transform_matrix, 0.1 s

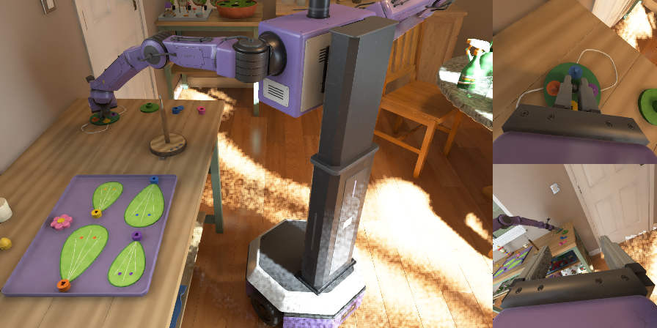R 303 -361 993, 72 69 -7, 64 -71 -29, 94. L 732 459 808, 66 -13 -74, -19 -98 0, 17. Base. Camera -678 894 1507, 62 -52 -58, -65 -76 -1
right matrix: 0.247 0.643 0.725 0.303 -0.163 -0.709 0.686 -0.361 0.955 -0.288 -0.070 0.993; gripper: 0.094
left matrix: 0.724 -0.186 0.665 0.732 -0.136 -0.983 -0.127 0.459 0.677 0.002 -0.736 0.808; gripper: 0.017
base: 0.000 0.000 0.000

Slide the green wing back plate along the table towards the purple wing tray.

right matrix: 0.247 0.643 0.724 0.303 -0.163 -0.709 0.686 -0.361 0.955 -0.288 -0.070 0.993
left matrix: 0.724 -0.184 0.665 0.732 -0.134 -0.983 -0.126 0.459 0.676 0.002 -0.737 0.809; gripper: 0.000
